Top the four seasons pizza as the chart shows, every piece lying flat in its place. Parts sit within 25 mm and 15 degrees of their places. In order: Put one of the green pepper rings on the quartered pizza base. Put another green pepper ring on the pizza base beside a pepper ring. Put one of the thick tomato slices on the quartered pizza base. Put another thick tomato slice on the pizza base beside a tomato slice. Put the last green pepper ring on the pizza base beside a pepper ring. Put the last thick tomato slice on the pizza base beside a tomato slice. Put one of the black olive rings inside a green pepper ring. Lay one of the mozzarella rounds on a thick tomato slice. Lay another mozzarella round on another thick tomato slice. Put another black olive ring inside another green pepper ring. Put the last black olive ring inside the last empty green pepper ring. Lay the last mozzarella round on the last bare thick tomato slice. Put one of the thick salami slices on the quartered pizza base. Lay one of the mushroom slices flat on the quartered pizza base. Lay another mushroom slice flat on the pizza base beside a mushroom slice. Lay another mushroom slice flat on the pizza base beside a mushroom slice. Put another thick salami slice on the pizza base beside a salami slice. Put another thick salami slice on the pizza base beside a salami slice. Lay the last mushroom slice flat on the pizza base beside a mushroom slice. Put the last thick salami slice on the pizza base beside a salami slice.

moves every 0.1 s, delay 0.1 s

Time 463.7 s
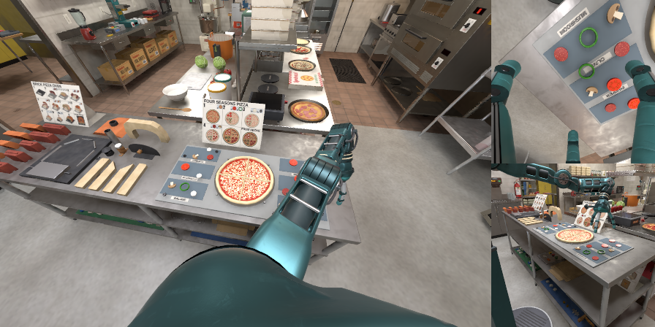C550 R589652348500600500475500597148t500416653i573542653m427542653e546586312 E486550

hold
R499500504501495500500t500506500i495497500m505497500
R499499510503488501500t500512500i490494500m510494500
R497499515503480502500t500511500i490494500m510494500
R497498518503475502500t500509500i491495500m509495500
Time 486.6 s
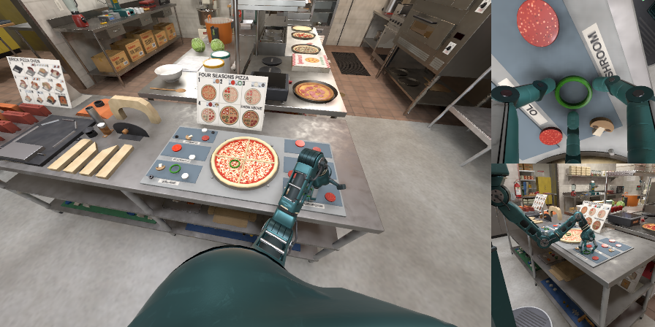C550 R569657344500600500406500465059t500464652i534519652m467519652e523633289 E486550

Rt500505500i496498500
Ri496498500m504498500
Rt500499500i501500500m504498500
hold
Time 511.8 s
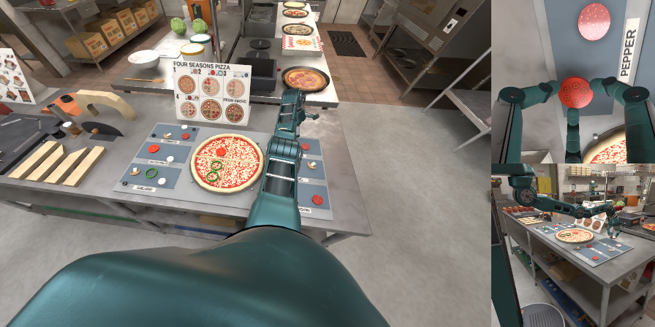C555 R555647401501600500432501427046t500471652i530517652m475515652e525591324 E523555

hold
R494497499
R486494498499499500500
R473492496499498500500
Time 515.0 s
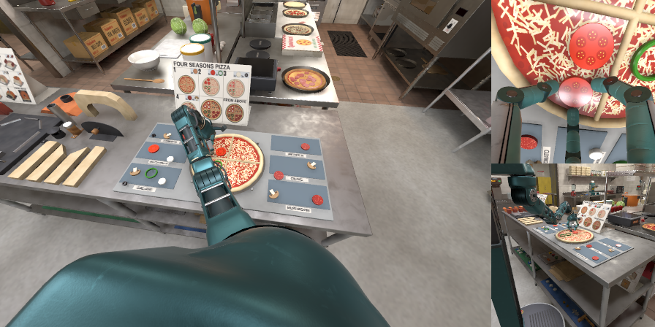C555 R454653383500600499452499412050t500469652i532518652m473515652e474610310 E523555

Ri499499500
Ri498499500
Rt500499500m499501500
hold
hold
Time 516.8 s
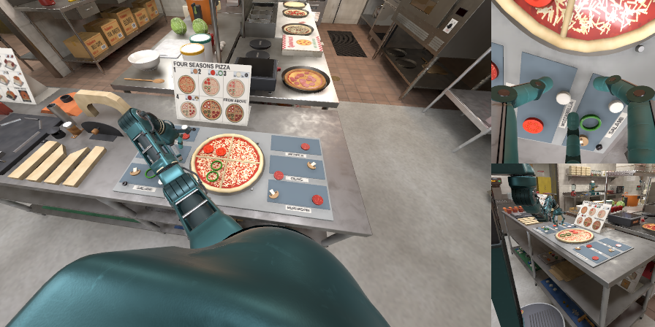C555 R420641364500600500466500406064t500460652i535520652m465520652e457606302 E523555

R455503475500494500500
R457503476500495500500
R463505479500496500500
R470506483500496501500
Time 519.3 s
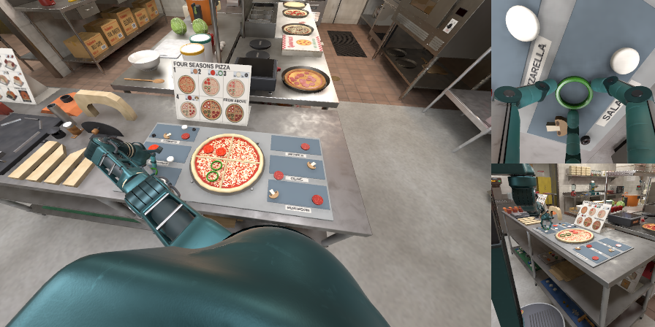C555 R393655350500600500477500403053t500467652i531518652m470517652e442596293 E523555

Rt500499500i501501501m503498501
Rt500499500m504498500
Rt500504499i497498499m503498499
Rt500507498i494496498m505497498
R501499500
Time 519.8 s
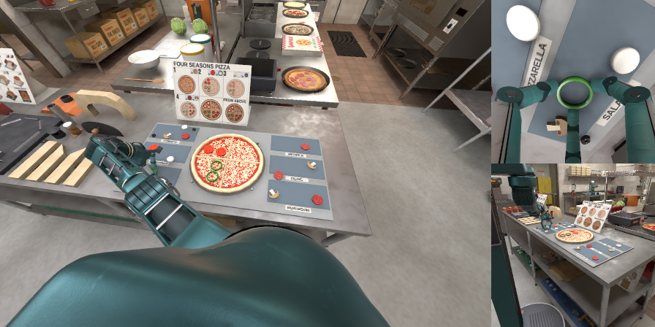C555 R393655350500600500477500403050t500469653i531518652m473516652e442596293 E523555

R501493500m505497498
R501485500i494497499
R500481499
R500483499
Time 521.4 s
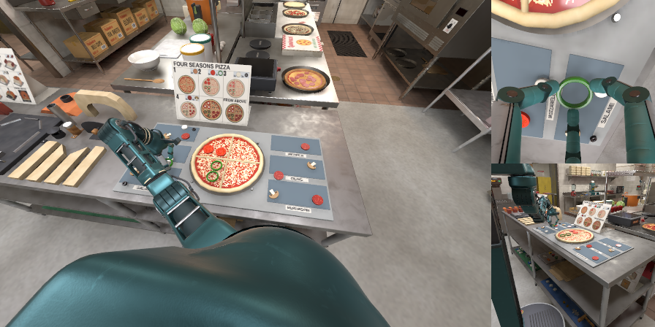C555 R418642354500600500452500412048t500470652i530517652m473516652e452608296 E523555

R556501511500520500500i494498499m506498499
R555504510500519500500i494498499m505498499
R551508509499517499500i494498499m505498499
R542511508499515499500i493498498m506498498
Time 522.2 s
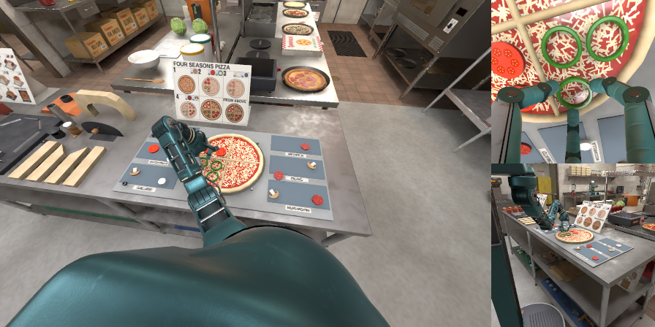C555 R451650360500600500422500438048t500469652i530517652m473516652e469620299 E523555

R500507500t500501500i498500500m501500500
Rt500499500i501500500m499500500
Rt500499500i501501500m499501500
Rt500498500i502501500m498501500
Rt500498500i502501500m498501500
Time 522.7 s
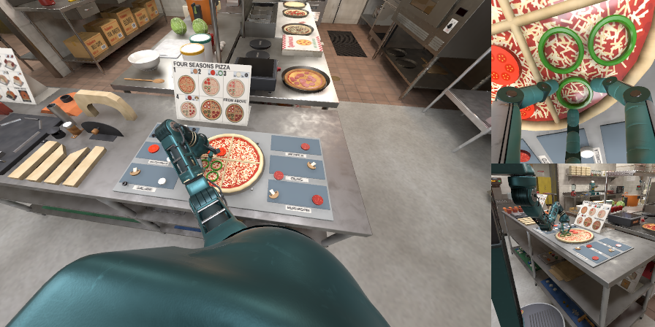C555 R451653360500600500421500438051t500468653i531518652m472516652e470621299 E523555

Rt500498500
Rt500497500i501500500m498501500
Ri499499500
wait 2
R500493500
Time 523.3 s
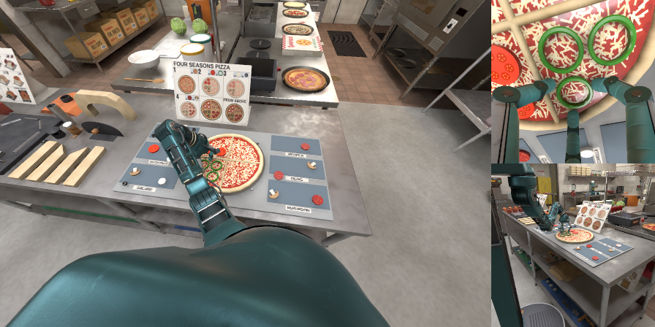C555 R451653360500600500421500438056t500464653i532518652m469518653e470621299 E523555

R502485501t500497500i502501500m498501500
R512478503502499501500
R525476505503498501500m498501500
R539480508501497500500
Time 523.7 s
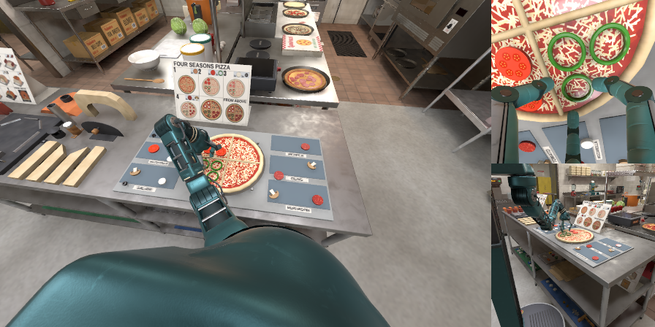C555 R453647361500600501422500438059t500462653i533519652m468519653e471620300 E523555

R549485511498497499500
R553491512497496499500
R554493512499495499500
R554495512500494499500
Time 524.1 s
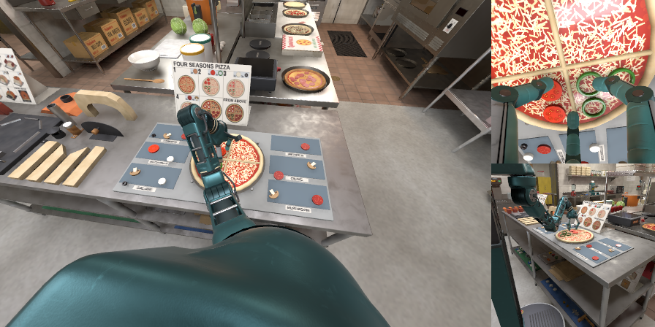C555 R472640365500600500425500434061t500461653i534519652m467519653e480621304 E523555

R553496511500495500500
R553496511500496500500
R552496511500496500500
R545497510
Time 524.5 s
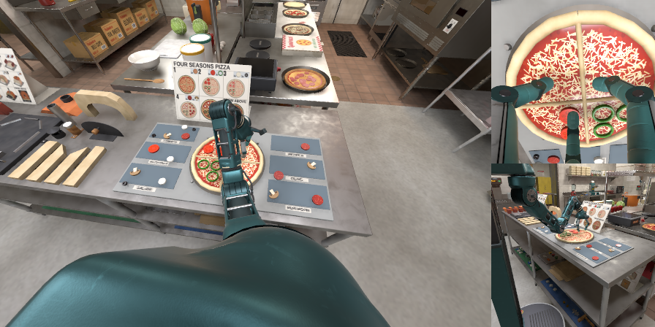C555 R494639370500600500430500429061t500461653i534519652m467519653e492622307 E523555

R537498508
R526499505
R517500504
R508500502
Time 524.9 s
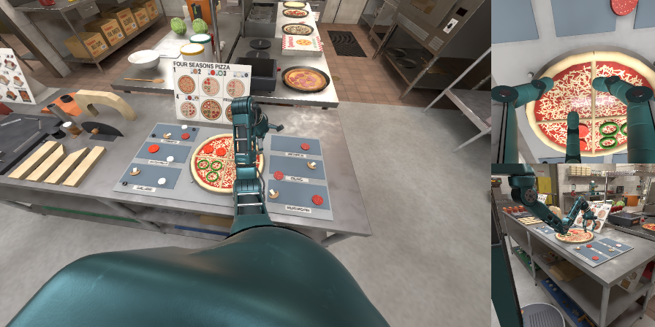C555 R511638373500600500431500427061t500461653i534519652m467519653e501621309 E523555

hold
hold
hold
B500500498
B500500493
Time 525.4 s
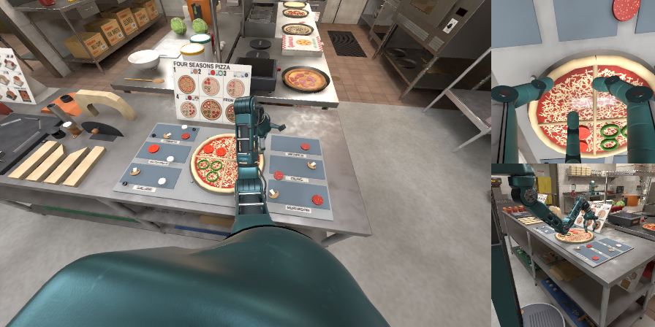C555 R513638374500600500431500427061t500461653i534519652m467519653e502621309 E523555

B500500484
B500500475
R501500500 B500500467
B500500459
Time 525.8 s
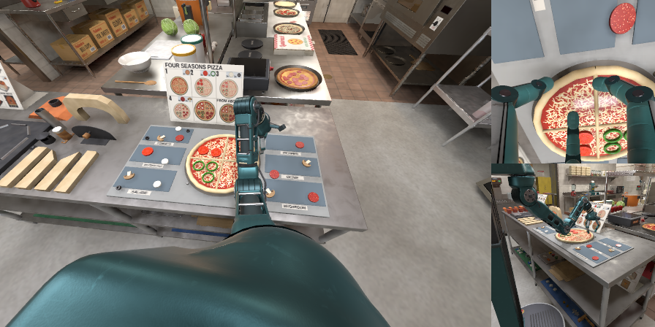C555 R513638374500600500431500427061t500461653i534519652m467519653e502621309 E523555

R501500500 B500500452
B500500445
B500500439
R501500499 B500500433
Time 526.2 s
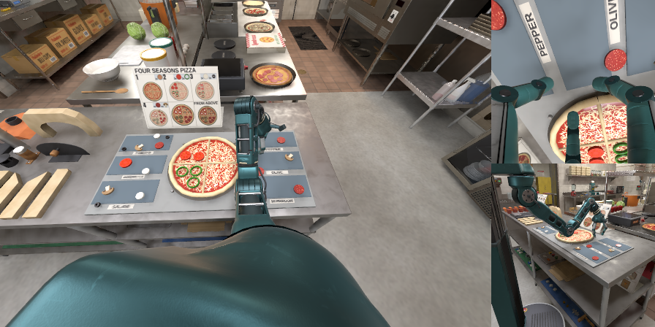C555 R513638374500600500431500427061t500461653i534519652m467519653e501621309 E523555

B500500428
R501500500 B500500424
B500500420
B500500417
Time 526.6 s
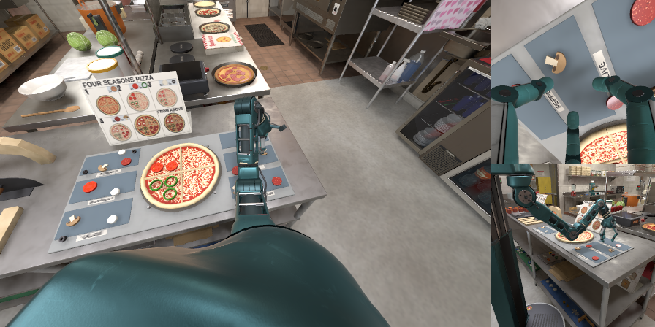C555 R513638374500600500431500427061t500461653i534519652m467519653e500621309 E523555

B500500415
B500500414
B500500414
B500500415
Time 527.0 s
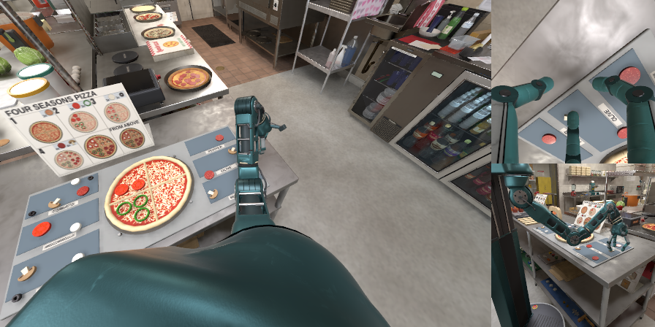C555 R513638374500600500431500427061t500461653i534519652m467519653e500621309 E523555

B500500416
B500500418
B500500421
B500500425
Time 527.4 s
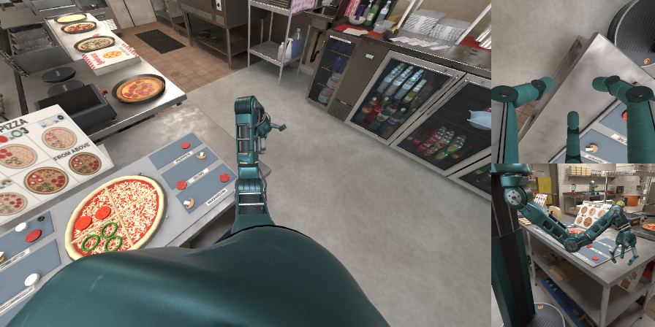C555 R513638374500600500431500427061t500461653i534519652m467519653e500621309 E523555

B500500430
B500500436
B500500441
B500500448
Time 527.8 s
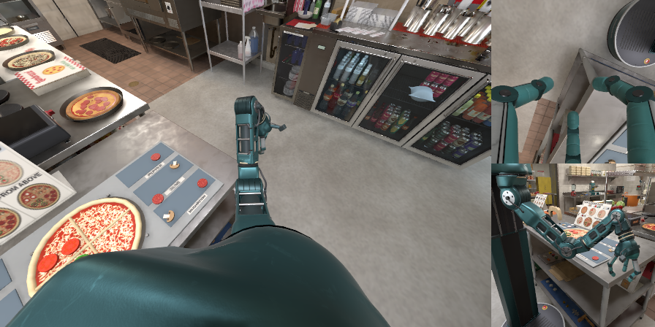C555 R513638374500600500431500427061t500461653i534519652m467519653e502621309 E523555

B500500456
R499500500 B500500463
B500500471
B500500479
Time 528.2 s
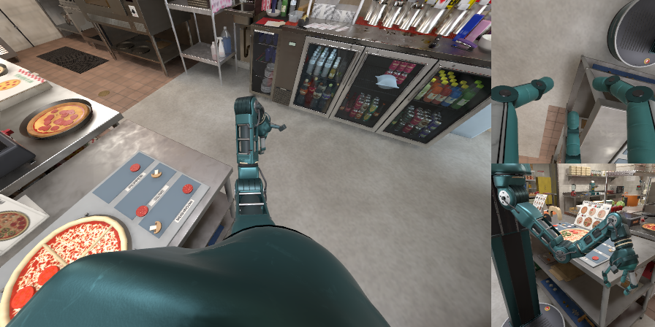C555 R513638374500600500431500427061t500461653i534519652m467519653e502621309 E523555

R499499500 B500500488
hold
R499500500
hold
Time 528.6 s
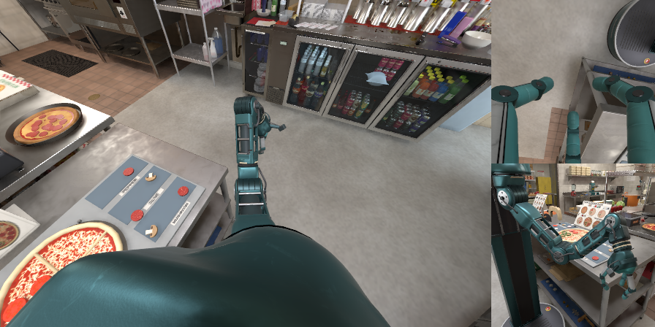C555 R513638374500600500431500427061t500461653i534519652m467519653e502620309 E523555

hold
hold
hold
B496500499
B488500498
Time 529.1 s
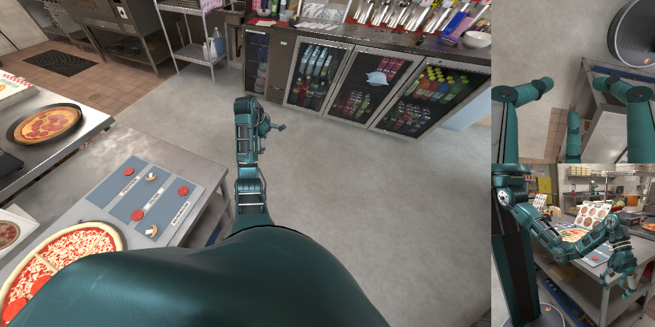C555 R512638374500600500431500427061t500461653i534519652m467519653e502621309 E523555

B477500496
B467500495
B457500494
B448500492
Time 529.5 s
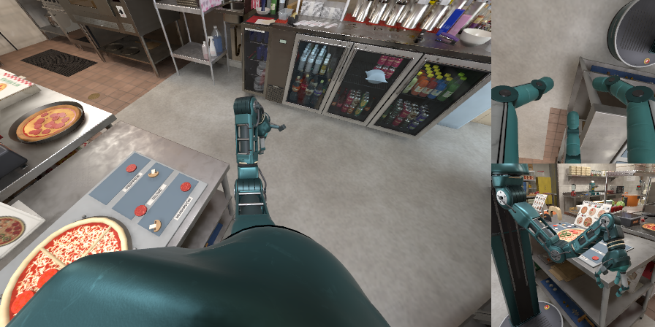C555 R512638373500600500431500427061t500461653i534519652m467519653e502620308 E523555

B441501491
B435501490
B432501491
B430501491
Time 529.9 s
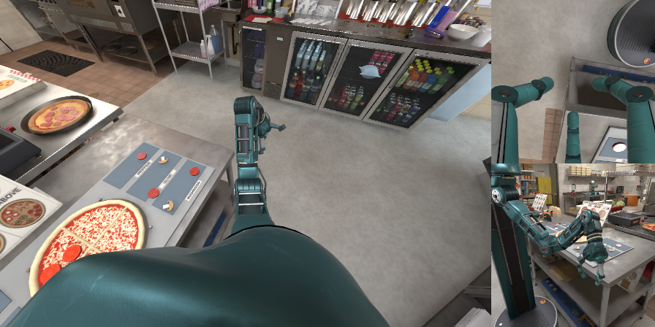C555 R512638374500600500431500427061t500461653i534519652m467519653e502620308 E523555

B431501490
B433501491
B437500492
B442500492
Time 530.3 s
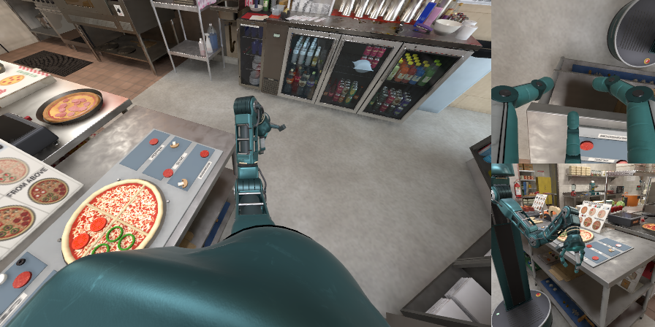C555 R513638374500600500431500427061t500461653i534519652m467519653e501621306 E523555

B449500492
B459500493
B469500495
B479500496
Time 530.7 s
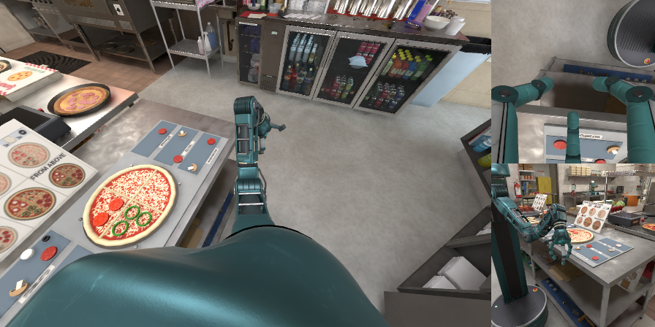C555 R513637374500600500431500427061t500461653i534519652m467519653e503621310 E523555

B490500498
B498500502
B501500508
B500500516
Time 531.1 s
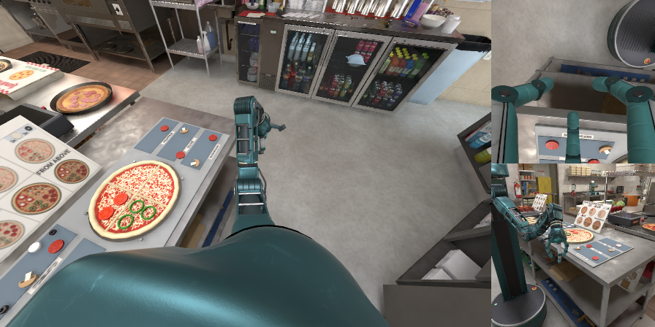C555 R513638374500600500431500427061t500461653i534519652m467519653e503621310 E523555

B500500523
R498499499 B500500530
B500500536
B500500542
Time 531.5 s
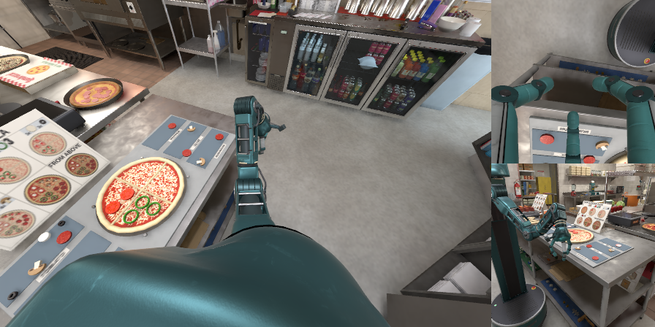C555 R512638374500600500431500427061t500461653i534519652m467519653e502621309 E523555

B500500548
R499500500 B500500554
B500500559
B500500564
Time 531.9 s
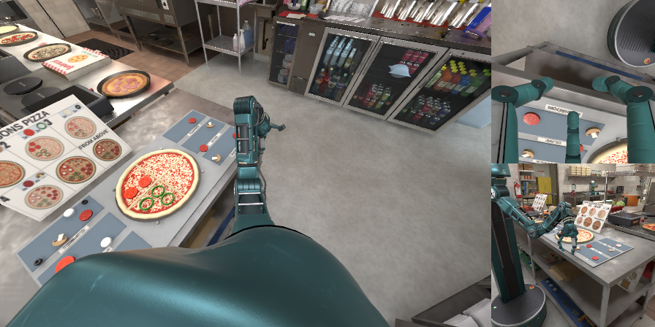C555 R512638374500600500431500427061t500461653i534519652m467519653e502620309 E523555

B500500569
B500500573
B500500577
B500500580
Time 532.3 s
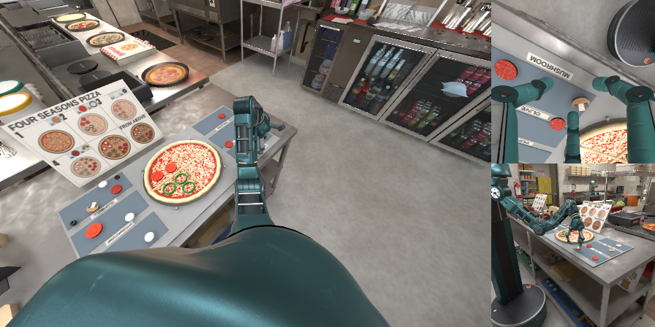C555 R512638374500600500431500427061t500461653i534519652m467519653e502620309 E523555

B500500583
B500500585
B500500587
R499500500 B500500588
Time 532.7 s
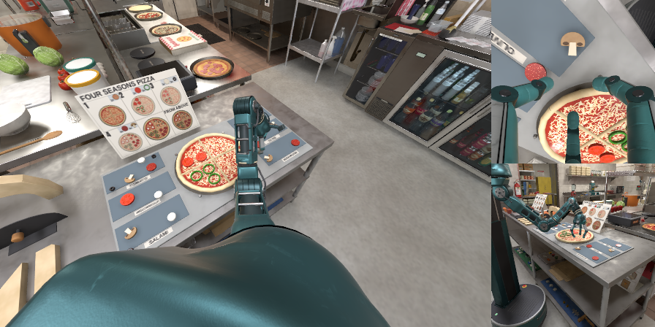C555 R512638374500600500431500427061t500461653i534519652m467519653e502620309 E523555

B500500588
B500500588
B500500588
B500500587
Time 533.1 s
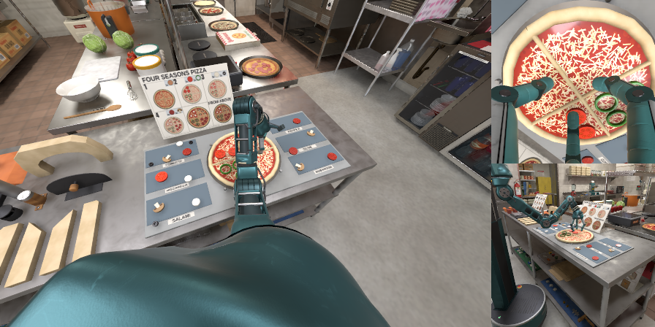C555 R512638374500600500431500427061t500461653i534519652m467519653e502620309 E523555

B500500584
B500500582
B500500580
B500500577
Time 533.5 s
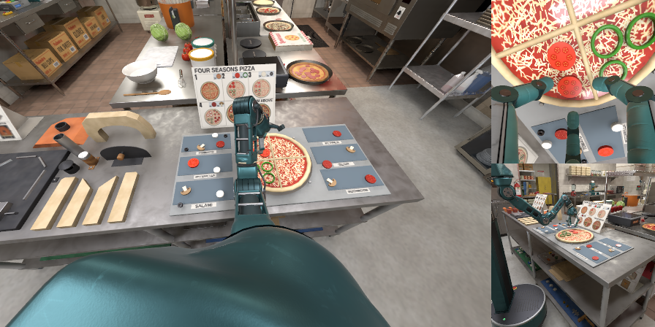C555 R512638374500600500431500427061t500461653i534519652m467519653e502620309 E523555

R501499499 B500500572
B500500568
B500500563
B500500558
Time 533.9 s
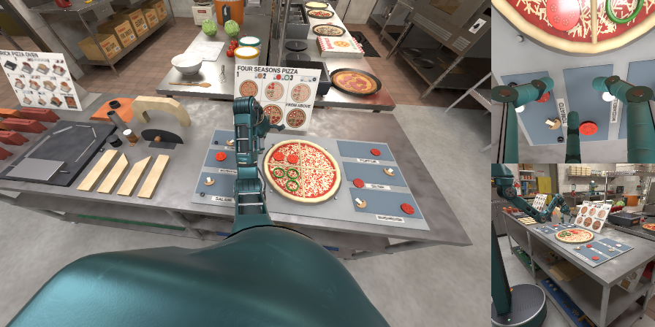C555 R512638374500600500431500427061t500461653i534519652m467519653e502620309 E523555

B500500552
B500500547
R501500500 B500500541
B500500534
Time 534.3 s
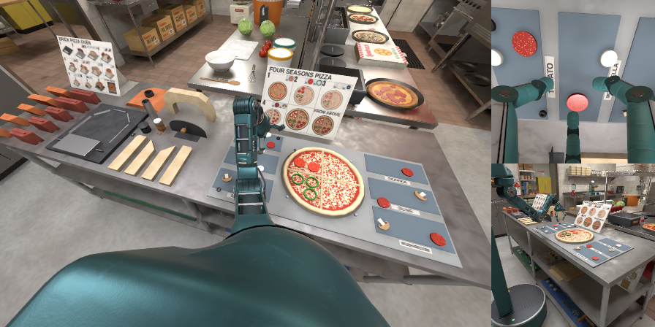C555 R512638374500600500431500427061t500461653i534519652m467519653e501620309 E523555

B500500527
R501500500 B500500520
B500500514
R501500500 B500500507
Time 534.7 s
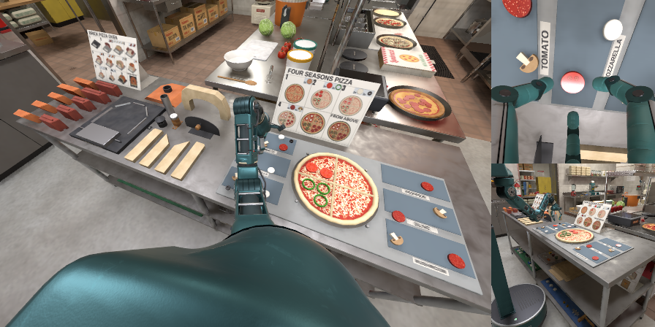C555 R512638374500600500431500427061t500461653i534519652m467519653e502620309 E523555

R501500500
hold
hold
hold
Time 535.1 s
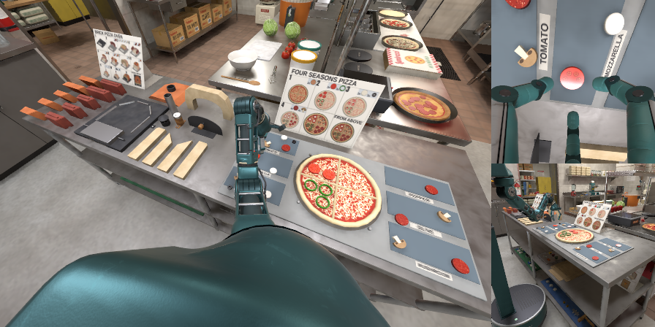C555 R513638374500600500431500427061t500461653i534519652m467519653e502621309 E523555

hold
E488500
E461500
E428500
E401500
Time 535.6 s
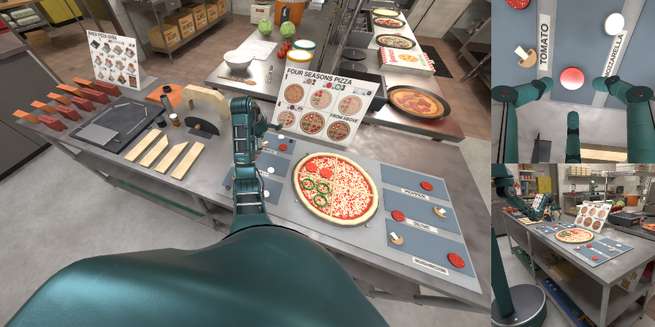C555 R510638374500600500433500426061t500461653i534519652m467519653e501621309 E522555

E392500
E404500
E434500
hold
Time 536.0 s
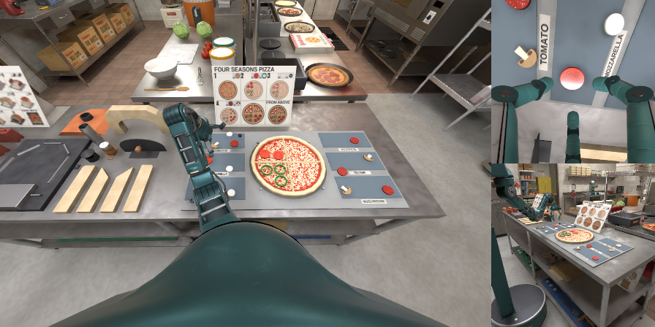C555 R449638365500600500471500404061t500461653i534519652m467519653e469621302 E497555

hold
hold
hold
hold
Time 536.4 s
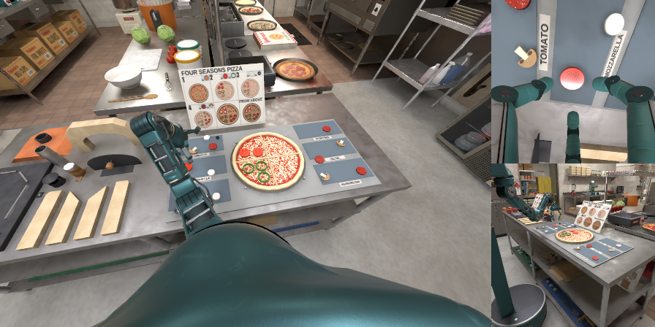C555 R433638358500600500483500402061t500461653i534519652m467519653e461621298 E490555

hold
R499504500
R498508500500501500500
R497514500500502500500
R496517501500502500500
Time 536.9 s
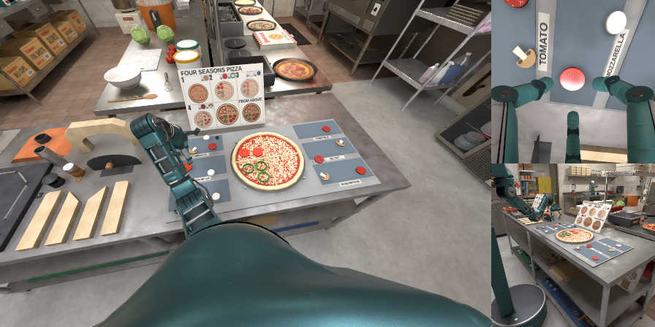C555 R433639358500600500482500402061t500461653i534519652m467519653e461621297 E490555

R497515500500502500500
R497510500
R499505500
hold
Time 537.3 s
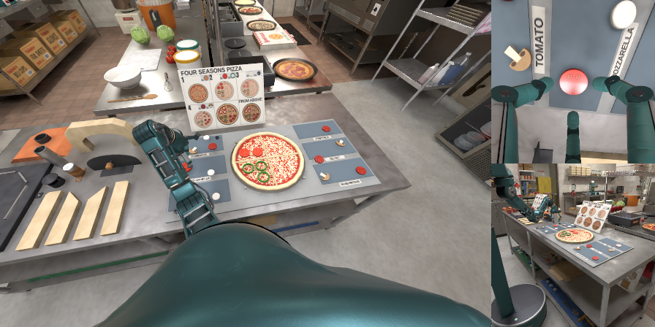C555 R431646358500600500480500402061t500461653i534519652m467519653e461623296 E490555

hold
R500500500
R500501500
R499507500
R499513500
R499519499
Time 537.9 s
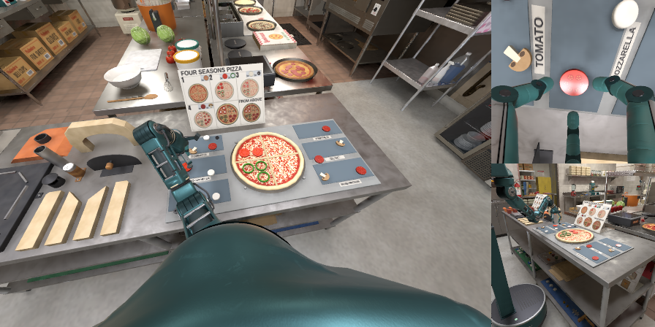C555 R431647358500600500480500402061t500461653i534519652m467519653e461623295 E490555

R499521500
R499518500
R499512500
R499505500
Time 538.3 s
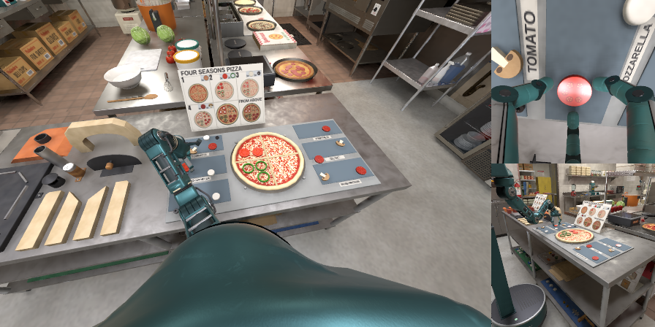C555 R431654358500600500480500402061t500461653i534519652m467519653e463626293 E490555

hold
hold
Rt500503500i498499500m502499500
Rt500505500i496498500m504498500
Rt500505500
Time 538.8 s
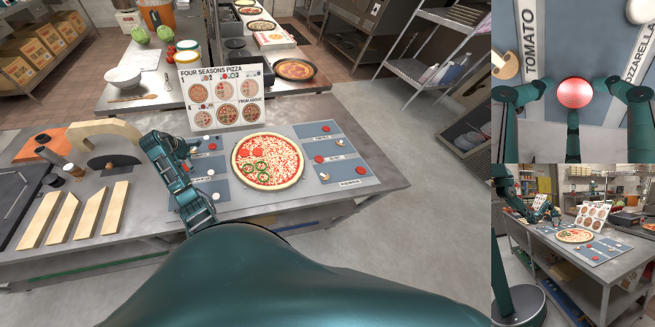C555 R431655358500600500480500402061t500462653i534520652m467519652e463626293 E490555

Rt500505500i496498500m504498500
Rt500505500i496498500m504498500
Rt500505500i496498500m504498500
R500503499t500505499i496498500m504498500
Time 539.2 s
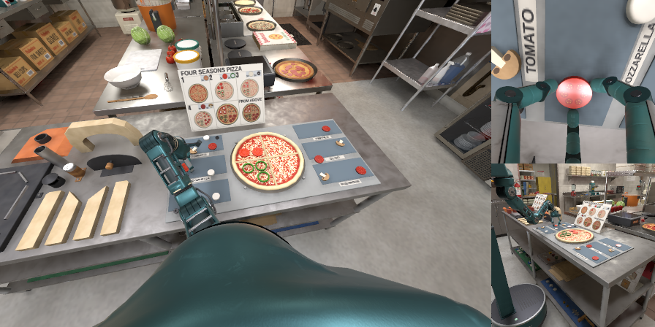C555 R431655358500600500480500402051t500468653i530518652m471517652e463626293 E490555

Rt500500499i501500500m504498500
Rt500502499i499499500m501499500
Rt500506498i494497498m505497498
R500502500
R500498500t500505499
R500493500i495497499
